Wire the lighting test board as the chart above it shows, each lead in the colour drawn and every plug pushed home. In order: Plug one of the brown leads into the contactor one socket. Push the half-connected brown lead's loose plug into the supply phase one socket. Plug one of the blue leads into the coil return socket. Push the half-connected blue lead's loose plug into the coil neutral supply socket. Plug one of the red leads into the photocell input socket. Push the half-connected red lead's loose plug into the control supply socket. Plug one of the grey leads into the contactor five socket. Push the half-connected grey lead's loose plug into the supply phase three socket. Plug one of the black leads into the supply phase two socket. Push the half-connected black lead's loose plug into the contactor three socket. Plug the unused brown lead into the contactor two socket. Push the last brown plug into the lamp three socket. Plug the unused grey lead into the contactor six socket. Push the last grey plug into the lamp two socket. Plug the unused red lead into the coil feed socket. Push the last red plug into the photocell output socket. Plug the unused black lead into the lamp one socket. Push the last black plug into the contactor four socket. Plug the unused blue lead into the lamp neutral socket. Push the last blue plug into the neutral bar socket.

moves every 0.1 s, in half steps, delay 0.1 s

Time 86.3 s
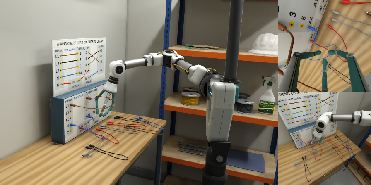C514 R449631637471595490588523459027t500480700i518510700m482510700e551549682

R536444477526492465500
R550448484524494486500
R568456495523498508500
R577472517519500528500
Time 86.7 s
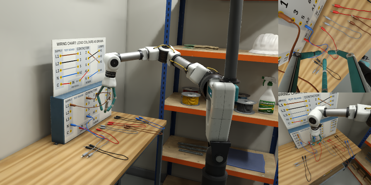C514 R456623634487599503593514465027t500480700i518510700m482510700e543540674

R575490540518502538500
R560514558516504542500e608540572
R542536566518506543500e599556566
R521556570516508542500e583562554
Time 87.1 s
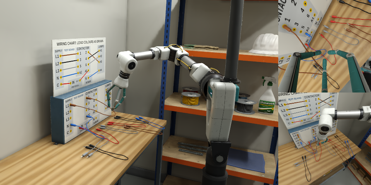C514 R466622642466593513587536467027t500480700i518510700m482510700e559540683

R501572568517508540500e558566538
R473586562513510528500e521564523
R447594553506510517500e482552504
R429600538504512508500e442536485
